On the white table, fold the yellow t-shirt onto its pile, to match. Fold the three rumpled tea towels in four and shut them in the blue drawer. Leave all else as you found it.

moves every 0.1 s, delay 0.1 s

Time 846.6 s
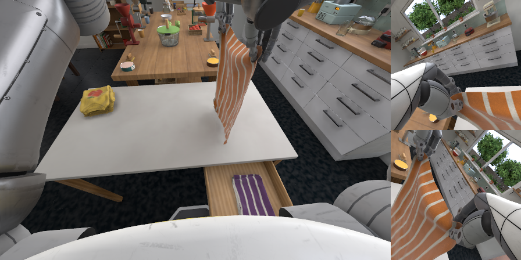C553 R541547349520598504561484577000t519549632i525560636m506556634r489553632e600486304 L528547413520598504426518435000t518453633i526442635m506444635r489448632e448509323

R498499498t501516493 Lt501482492
Rt501516493 Lt501482492
Rt501516493 Lt501482492
Rt501516493 Lt501482492
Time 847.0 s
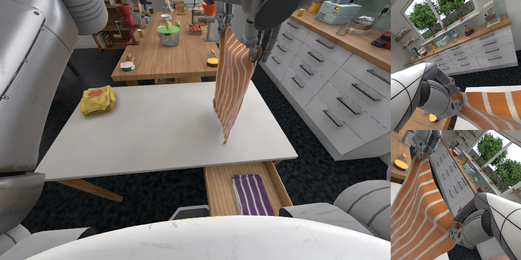C553 R541547349521598504561484577000t519549632i525560636m506556634r489553632e600486304 L527547413520598504426518435000t518453633i526442635m506444635r489448632e447508323

Rt501516493 Lt501482492
R498501498t501516493 L498501498t501482492
R496506498t501516493e496500502 L496506497t501482492
R493512497500499501500t501516493e492497502 L493512497500500500500t501482492
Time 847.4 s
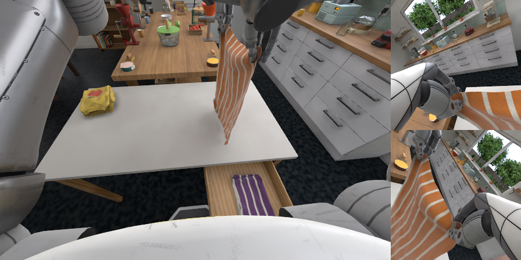C553 R541548349520598504561484577000t519549632i525560636m506556634r489553632e599486304 L527548413520598504426518435000t518453633i526442635m506444635r489448632e446509323

R488516497t501516493e488494503 L490516497499501501500t501482492
R486517496500499502500t501516493e484492503 L487517497t501482492
R484516496500499502500t501516493e484494504 L485517496500501502500t501482492
R482513495499498502500t501516493e485498507 L483514495500501502500t501482492
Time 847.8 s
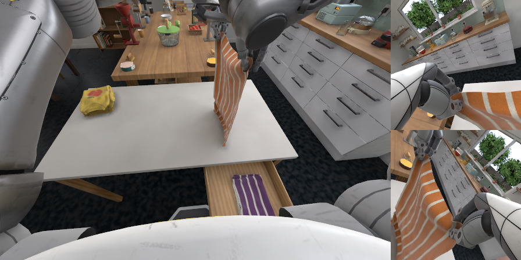C553 R536556348518598504560486578000t519550632i525560636m506556634r489553632e593482305 L522556412518598503425516436000t518453633i526442635m506444635r489448632e441510324

R481512494499498502500t501516493e485501510 L480511494500502502500t501482492
R479511494499498503500t501516493 L479511493500502502500t501482492
R478510494499498502500t501516493 L477510493500502502500t501483492
R478510494499498502500t501516493 L477511493499502503500t501483492
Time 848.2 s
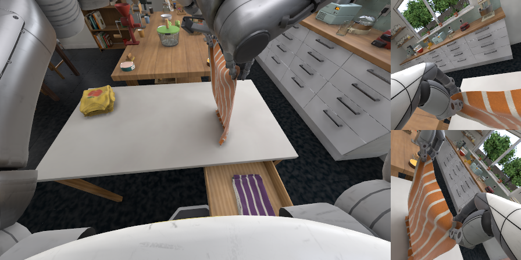C553 R527561346515599503558489580000t519550632i525560636m506556634r489553632e587482309 L514561410515599503423514438000t518453633i526442635m506444635r489448632e432510324

R478511494500498503500t501516493 L478511493t501482492e487502500
R479512494500498503500t501516493 L480511493500501502500t501482492
R480512494499498502500t501516493 L480511494500502503500t501482492
R480512495499498502500t501516493 L480512494t501483492
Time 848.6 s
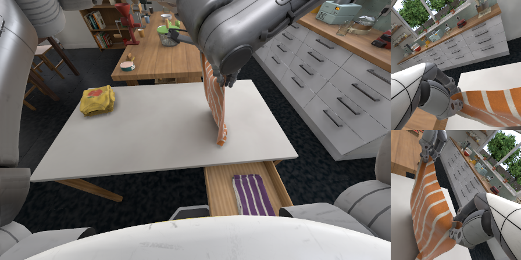C553 R518566344512599503556491582000t519550632i525560636m506556634r489553632e579484313 L505566408512599502421511439000t518453633i526442635m506444635r489448632e425510323

R480512495499498503500t501516493 L480512495499502502500t501483492
R481512495499498503500t501516493 L480512495499502502500t501483492
R481512495500498502500t501516493 L481513494500501503500t501483492
R481513495500498502500t501516493 L481512494500501503500t501482493
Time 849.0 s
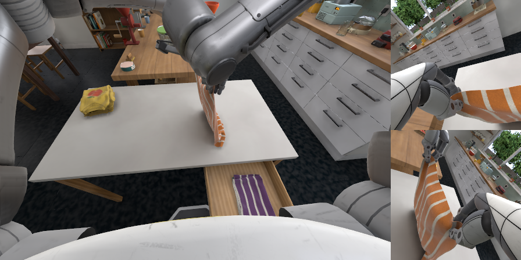C553 R511571343509600502554494584000t519550632i525560636m506556634r489553632e574485316 L497571407509600501420508441000t518453632i526442635m506444635r489448632e420511322

R481513494499498503500t501516493 L481512494500502502500t501482493e490505500
R481513495499498502500t501516493 L481513494500502501500t501483492
R482514495500498501500t501516493 L482514494500501501500t501483492
R482514495500498501500t501516493 L482515494499501501500t501483492i497512495
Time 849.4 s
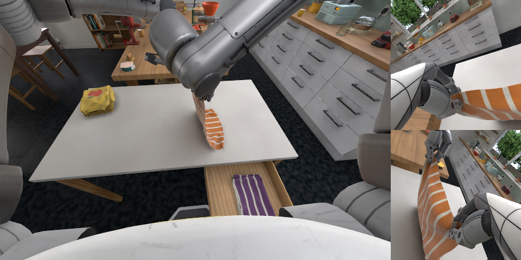C553 R502578341506600501552496585000t519550632i525560636m506557634r489553632e564489322 L488578404506600501418506443000t518453633i526442635m506444635r489448632e413513321

R482514495500498501500t501516493e481508507 L482514495499502501500t501483492
R482514495500498501500t501516493 L482514495500502501500t501483492
R482514495t501516493 L482514495t501483492
R483515494500498501500t501516493 L483514494500501501500t501483492
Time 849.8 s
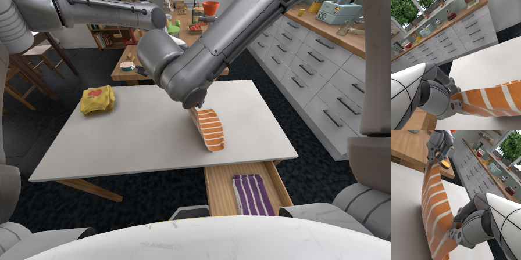C553 R494584339505600501550496587000t519550632i525560636m506557634r489553632e556492324 L481585403505600501417505445000t518453633i526442635m506444635r489448632e406516320

R483516495t501516493 L483515494500502501500t501483492e490510500
R484515496500498501500t501516493 L484516494t501483492e491509500
R484515495500498501500t501516493e487520512 L484515495500501501500t501483492
R485515495500498501500t501516493 L484515495500501501500t501482492
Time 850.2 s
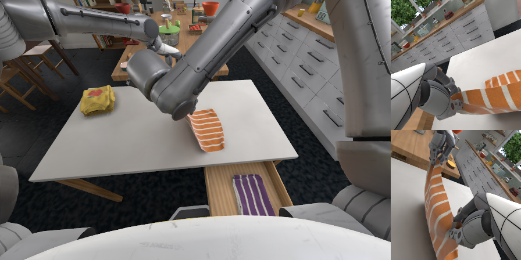C553 R487592338505600501547497588000t519550632i525560636m506557634r489553632e548498328 L473592401504600501416504446000t518453632i526442635m506444635r489448632e401519319

R486514496t501516493 L486514496499502501500t501482492
R488512496500499501500t501516493 L488511496t501483492
R491509496t501516493 L491508496t501483492
R495505497500499501500t501516493 L496505497t501483492
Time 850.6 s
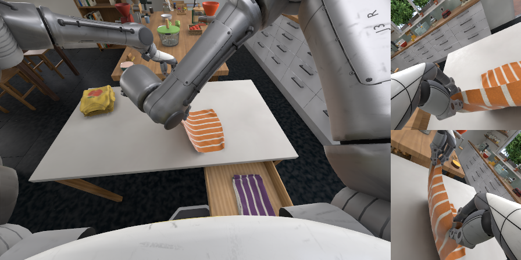C553 R481597337504600501546497589000t519550632i525560636m506557634r489553632e543503329 L468597400504600500415503448000t518453632i526442635m506444635r489448632e398522318

R499502498t501516493 Lt501482492
R501500499t501516493 Lt501482492
Rt501516493 L501499499t501482492
Rt501516493 Lt501483492
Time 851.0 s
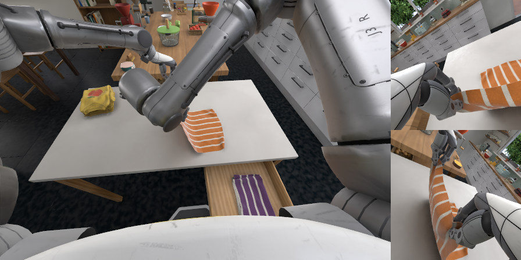C553 R480598336503600501545497589000t519550632i525560636m506557634r489553632e541504330 L467598400503600500415503448000t518453632i526442635m506444635r489448632e397523318

R501499499t501516493 Lt501483492
Rt501516493 Lt501482492
R503499500t501516493 L503499499t501482492
Rt501516493 Lt501482492
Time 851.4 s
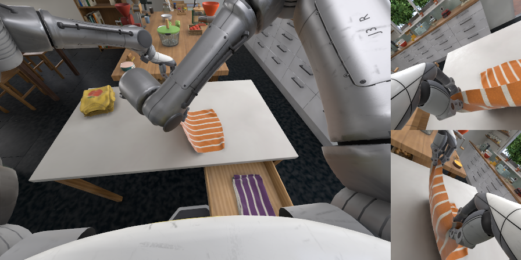C553 R480598337503600501545497589000t519550632i525560636m506557634r489553632e542504330 L467598400503600500415503448000t518453632i526442635m506444635r489448632e397523318

Rt501516493 Lt501483492
Rt501516493 Lt501483492
Rt501516493 Lt501482492
Rt501516493 Lt501482492
Rt501516493 Lt501482492
Rt501516493 Lt501483492
Rt501516493 Lt501483492
Rt501516493 Lt501482492
R499499498t501516493 L500499499501501500500t501482492
R495499498500499501500t501516493 L497499499t501482492
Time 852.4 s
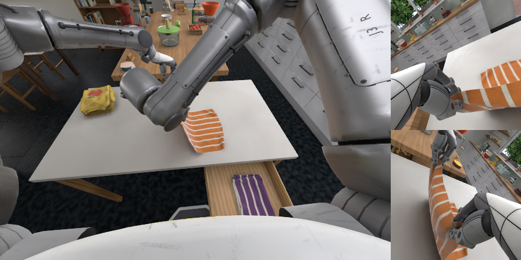C553 R481598337503600501545497589000t519550632i525560636m506557634r489553632e542504330 L467598400503600500415503448000t518453632i526442635m506444635r489448632e397523318

R490499497t501516493 L493499498500501501500t501483492
R485500497500498501500t501516493 L489498498t501483492
R481499497500497501500t501516493 L486498499500501501500t501482492
R480499496t501516493 L485499498500502501500t501482492
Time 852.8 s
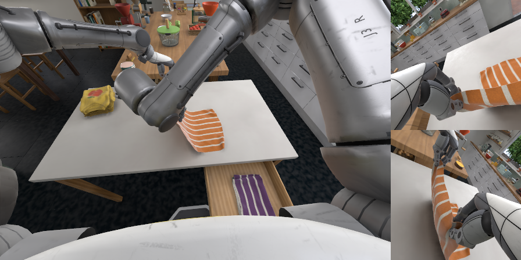C553 R475598336502600501543498590000t519550632i525560636m506557634r489553632e537505330 L463598400503600500414502449000t518453632i526442635m506444635r489448632e394524317

R481500496499498501500t501516493 L486499498500502501500t501482492
R482500496499497501500t501516493 L485499498500502501500t501483492e495505498
R482499497500497502500t501516493 L485499498t501483492e496502498
R482499496t501516493 L485499497500501501500t501482492e495504498
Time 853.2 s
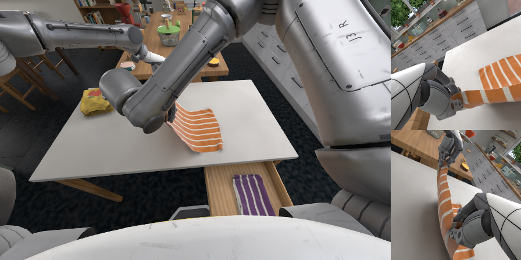C553 R467598335501600500540500592000t519550632i525560636m506557634r489553632e532507329 L457598400502600500412502452000t518453632i526442635m506444635r489448632e391525315

R482500496500498501500t501516493 L484499497500502502500t501482493
R481500496500497501500t501516493 L483499497t501482492
R481500496t501516493 L484499497t501483492
R482500497500498501500t501516493e484503496 L484500497500501500500t501483492
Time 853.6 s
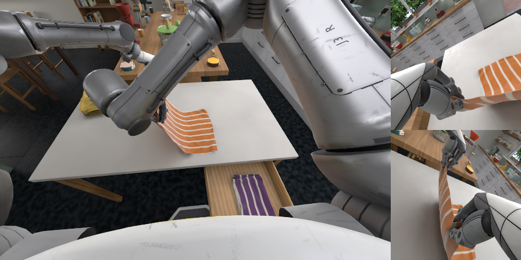C553 R458598334500600500537500593000t519550632i526560636m506557634r489553632e525508328 L449598399500600500412500453000t518452633i526442635m506444635r489448632e387526313

R482500496t501516493 L483500497t501483492
R482501496500498500500t501516493 L482500496500501500500t501483492
R481501496500497500500t501516493 L481501496500501500500t501483492
R481501496t501516493 L481502496t501483492
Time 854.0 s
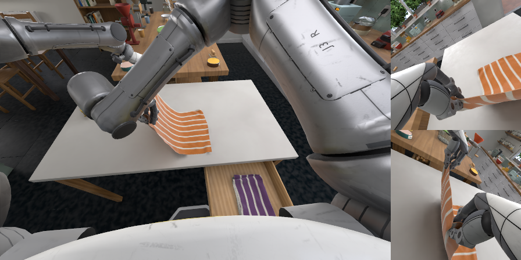C553 R450599333500600500535500594000t519550632i526560636m506557634r489553632e518510326 L441599398500600501411501455000t518453633i526442635m506444635r489448632e383528310

R482501496501498501500t501516493 L482501496500501501500t501483492e495504497
R484501496501498501500t501515493 L483501496t501483492e496503498
R487501496500498501500t501516493 L486500497500501500500t501483492e497505499
R491500497t501516493 L490500497500501500500t501482492
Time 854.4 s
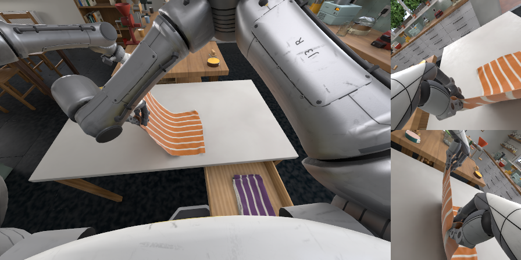C553 R442600332500600500532500595000t519550632i526560636m506557634r489553632e513512324 L433600397500600501410500456000t518453632i526442635m506444635r489448632e380529308

R495500498t501516493 L494500498t501482492
R498499499t501516493 Lt501482492
Rt501516493 L500499499t501482492
Rt501516493 Lt501482492
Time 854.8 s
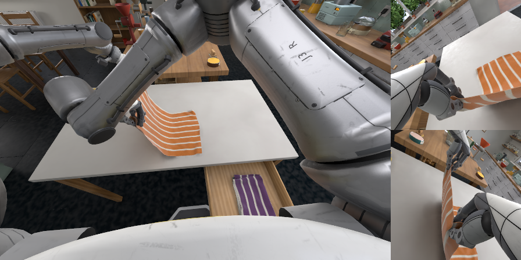C553 R439600331500600500531500595000t519550632i526560636m506557634r489553632e511513323 L430600396500600500410500456000t518453632i526442635m506444635r489448632e379529307

Rt501515493 Lt501482492
Rt501515493 Lt501482492
Rt501516493 Lt501482492
Rt501516493 Lt501482492
Rt501516493 Lt501482492
Rt501515493 Lt501482492
Rt501515493 Lt501482492
R502500498t501516493 L503499498t501482492
R506501495t501516493 L506500496t501482492
R511503492t501516493 L510502493t501482492
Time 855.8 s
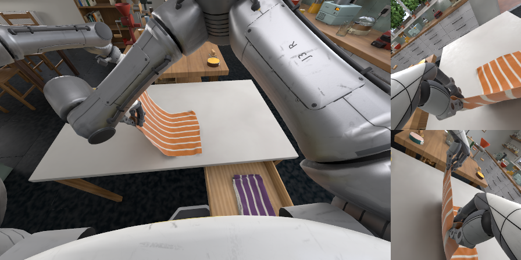C553 R440600331500600500531500595000t519550632i526560636m506557634r489553632e512512323 L431600396500600500410500456000t518453632i526442635m506444635r489448632e379529307

R516505490500501501500t501515493 L515504491500501501500t501482492
R519506489500502501500t501515493 L519506490t501482492
R520507490500502500500t501516493 L520507491499501501500t501482492
R520507492500502500500t501516493 L519507493t501482492
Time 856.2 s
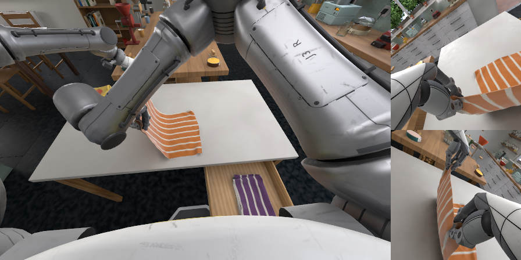C553 R446603327498600500533500594000t519550632i526560636m506557634r489553632e515512325 L437603393499600500410499457000t518453632i526442635m506444635r489448632e380528308

R519508495499503501500t501516493 L520507496500501501500t501482492e510500508
R519508498499503501500t501515493 L520508498t501482492e512501510
R521508500500503501500t501515493 L521507500500502502500t501482492
R521508501500504501500t501516493 L521507501500502502500t501482492
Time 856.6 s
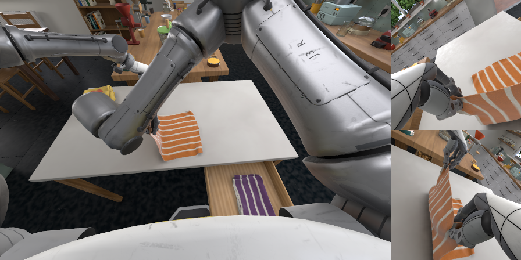C553 R454607326497600500537501593000t519550632i526560636m506557634r489553632e520514328 L445607392498600499409498459000t518453632i526442635m506444635r489448632e384528311

R521507502499504501500t501516493e513502506 L521508502500502502500t501482492
R521508502499504501500t501515493 L520508502t501482492
R521509502500504501500t501515493 L521508501500501501500t501483492
R520509502500504501500t501516493 L521509501500502501500t501483492
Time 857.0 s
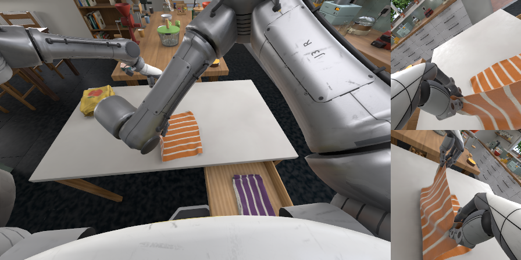C553 R461610327495600499542503591000t519550632i526560636m506557634r489553632e524514330 L452610393495600499408495461000t518453632i526442635m506444635r489448632e388529314

R520509502499504501500t501516493 L520509502500502502500t501482492e519505512
R520509502499504502500t501516493 L520509502500502502500t501482493
R520510501500504502500t501516493 L521510501500502502500t501483492
R519511501500505501500t501516493 L520511501500502502500t501483492
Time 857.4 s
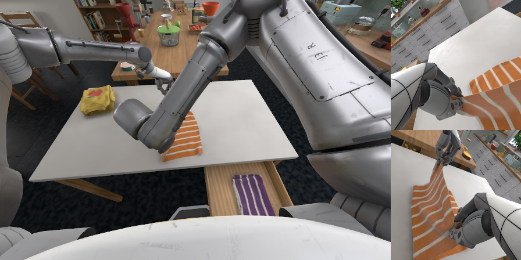C553 R469614328493600499547504588000t519550632i525560636m506557634r489553632e531517333 L460614394493600499407493463000t518453633i526442635m506444635r489448632e395531319

R518511501499505501500t501516493 L519511501t501483492
R519512502499504501500t501516493 L519511501500502501500t501483492
R519512502500504502500t501516493e523524511 L519512501500502502500t501483492
R518512502500505502500t501516493e531540515 L519512501500502502500t501483492
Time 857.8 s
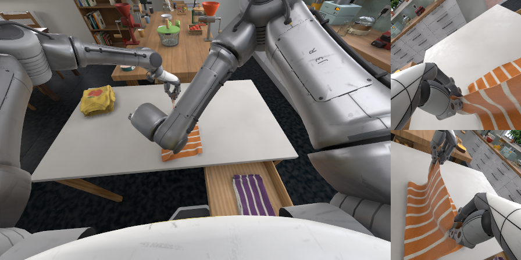C553 R478620330491600499553506585000t519550632i525560636m506557634r489553632e539524337 L469620395490600498406490466000t518453632i526442635m506444635r489448632e404535324

R518513502499505502500t501516493e532547513 L518512501500502502500t501483492
R517514501499505501500t501516493e530546510 L517513501500502502500t501483492
R516515501499505501500t501516493e527544506 L516513501500502502500t501483492
R516516501499505502500t501516493e528541504 L516514501500502502500t501483493
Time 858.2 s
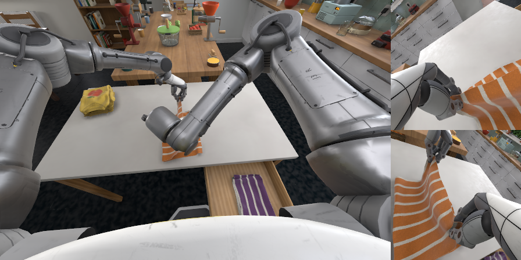C553 R484625330488599498558509581000t519550632i525560636m506557635r489553632e548538340 L475625396488599498406487469000t518453632i526442635m506444635r489448632e409538326

R515516501500505502500t501516493e525539501 L516515500500502502500t501483493
R515516501500505502500t501515493e523536499 L515516500500502502500t501483492e519516506
R513517500499505502500t501515493e522534497 L514516500500502502500t501483492e521515506
R512517501499505502500t501516493e521530496 L513515501500502502500t501483492e521513506
